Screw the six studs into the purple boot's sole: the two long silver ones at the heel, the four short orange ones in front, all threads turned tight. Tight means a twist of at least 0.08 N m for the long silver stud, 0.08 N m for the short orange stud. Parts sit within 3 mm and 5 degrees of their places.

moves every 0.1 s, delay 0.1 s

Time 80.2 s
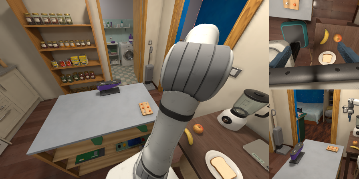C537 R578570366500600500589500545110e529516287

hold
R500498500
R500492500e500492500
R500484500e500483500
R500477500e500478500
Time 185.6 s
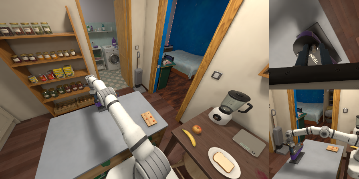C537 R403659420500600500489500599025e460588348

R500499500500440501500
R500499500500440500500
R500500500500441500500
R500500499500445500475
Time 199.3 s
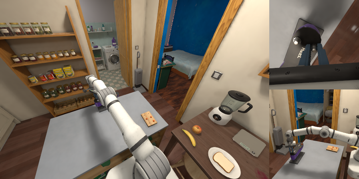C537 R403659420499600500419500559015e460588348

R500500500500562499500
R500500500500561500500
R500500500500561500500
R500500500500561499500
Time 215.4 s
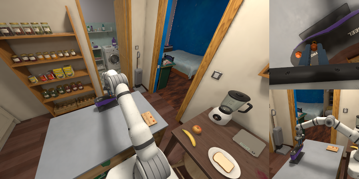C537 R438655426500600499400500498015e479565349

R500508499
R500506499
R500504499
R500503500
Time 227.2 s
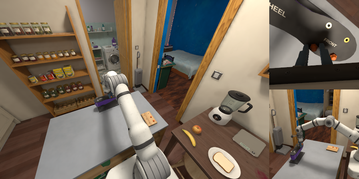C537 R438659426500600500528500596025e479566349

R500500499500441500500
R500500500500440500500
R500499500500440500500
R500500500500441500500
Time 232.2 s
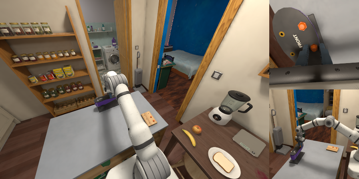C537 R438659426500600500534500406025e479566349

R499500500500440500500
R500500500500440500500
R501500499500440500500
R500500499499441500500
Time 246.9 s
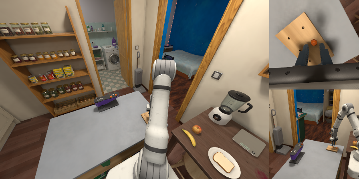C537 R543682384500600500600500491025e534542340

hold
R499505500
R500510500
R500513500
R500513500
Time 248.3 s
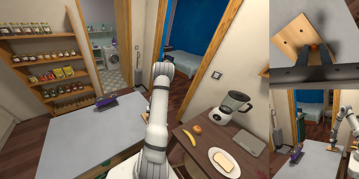C537 R543689384500600500600500491022e535546344

hold
hold
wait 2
R500491500
R498480501500498500500
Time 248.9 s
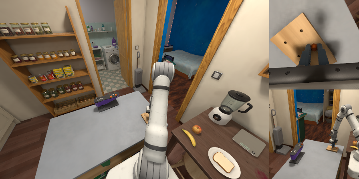C537 R543689384500600500600500491015e535546344

R489469506500488500500
R478463513500475500500
R465462522500463500500
R455464529500455500500
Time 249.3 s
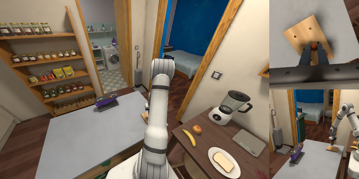C537 R539677387500600501600500509015e531540338

R448468532500452500500
R446471533500451500500
R445474534500451501500
R445477535500451501500
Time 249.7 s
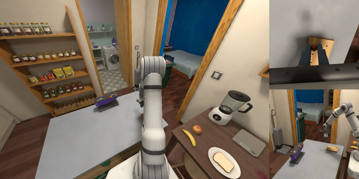C537 R518663400501600500572499570015e519537335

R444479535500451501500
R443480535500451501500
R443482535500451501500
R443484536500451501500
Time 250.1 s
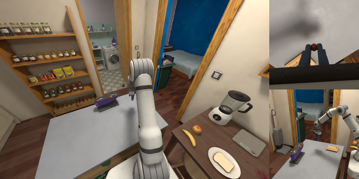C537 R494653414500600500507500600015e508541339

R442486536501451501500
R442489536501451501500
R442492537501451500500
R443496536501452500500
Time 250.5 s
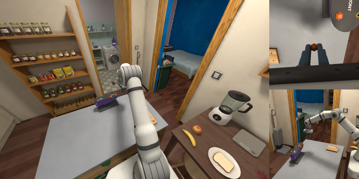C537 R469647429500600500439500580015e496553348

R449503531500457501500
R458509526500463501500
R472513519500471501500
R485516511501478501500
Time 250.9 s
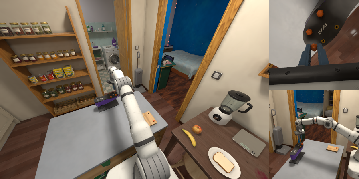C537 R448647442500600499404500528015e484577358

R495512504501487501500
R499504501
hold
R500500500500500500500
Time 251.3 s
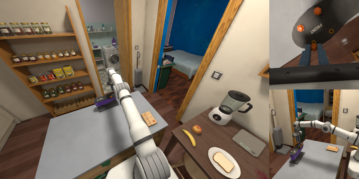C537 R443652445500600500400500507015e481586360

R501500500
R501503500
R501508500
R501511500
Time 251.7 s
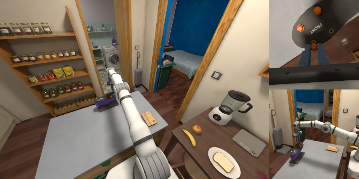C537 R443653445500600500400500506015e481587360

R501511500
R501509500
R500506500
R500504500
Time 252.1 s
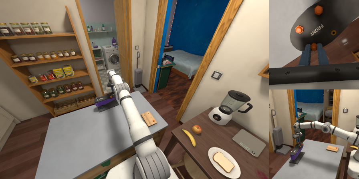C537 R444657445500600500400500507015e481588361

R500503500
R500502500
hold
hold
R500502500500525500500
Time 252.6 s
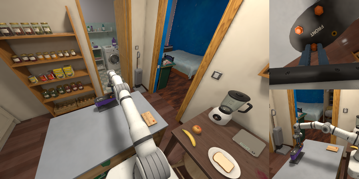C537 R443658445499600500400499507015e481588361

R500502500500550500500
R500502500500561500500
R500502500500562499500
R500502500500562499500
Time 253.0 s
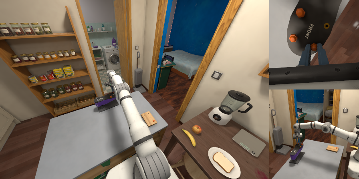C537 R443658445499600500419499559015e481587361

R500502500500562500500
R500502500500562500500
R500502500500562500500
R500502501500562500500
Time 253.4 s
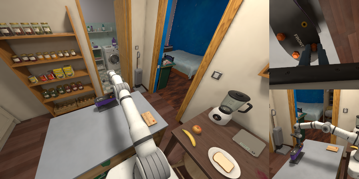C537 R444658445500600501496499600015e481587360

R500502501500562500500
R500502501500562500500
R500502501500562500500
R500502501500562500500
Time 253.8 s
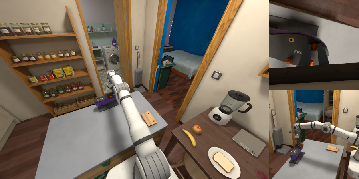C537 R444658445500600501576500565015e481587361

R500501501500562500500
R500501501500562500500
R501501501500562499500
R501501501500562499500
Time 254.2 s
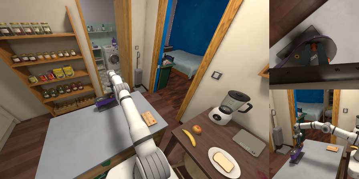C537 R443658445500600500598500482015e481588361

R501501501500562500500
R501501501500562500500
R501501501500562499500
R501501501500562499500
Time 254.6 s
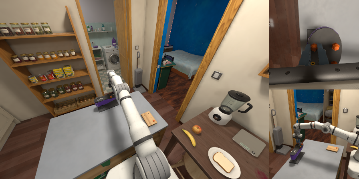C537 R443658445500600500547500412015e481588361

R501501500500562499500
R501501500500562499500
R501501500500558499500
R501501500500541499500
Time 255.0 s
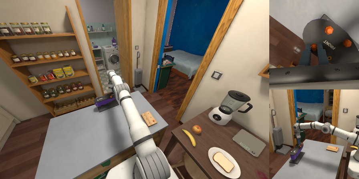C537 R443658445500600499460499408015e481589361

R501501500500522499510
R501501500500508500500
R501501500500502500500
hold
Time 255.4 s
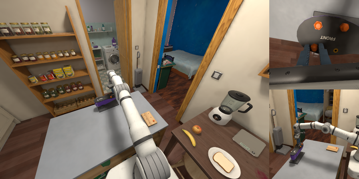C537 R444659445500600499427499432025e481589361

R500499499500496500500
R500500499500476500500
R500500500500454500500
R500499500500442500500
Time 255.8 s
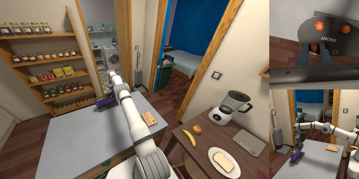C537 R444659445500600500437500422025e481588361

R500499500500440500500
R500499499500441501500
R500500499500441501500
R500500500500440500500
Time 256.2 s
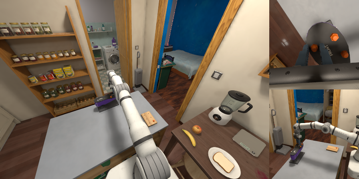C537 R444659445500600500517500401025e481588361

R500499501500440500500
R500499500500441500500
R501500499500441500500
R500500499500440500500
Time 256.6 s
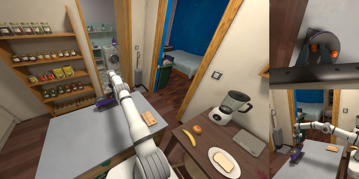C537 R444659445500600500586500450025e481588360

R500499500500440500500
R500500500499441500500
R500500500499441500500
R500500500500440500500
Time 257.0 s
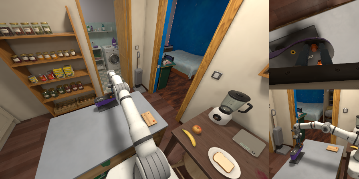C537 R444659445500600500594500534025e481588360

R500499500500440501500
R500499500500441501500
R501500500500441500500
R500500500500440500500
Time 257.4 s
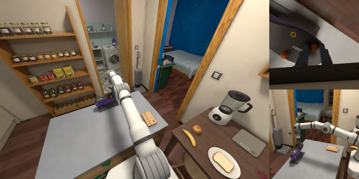C537 R444659445500600500534500594025e481588361

R500499500500440500500
R500499500500441500500
R500500499500441500500
R500500499500440501500
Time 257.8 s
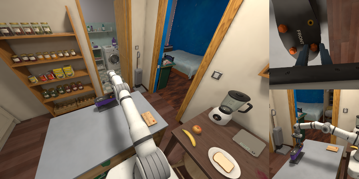C537 R444659445500600500450500587025e481588361

R500500500500444501475
R501499500500465500500
R500500500500487500500
hold
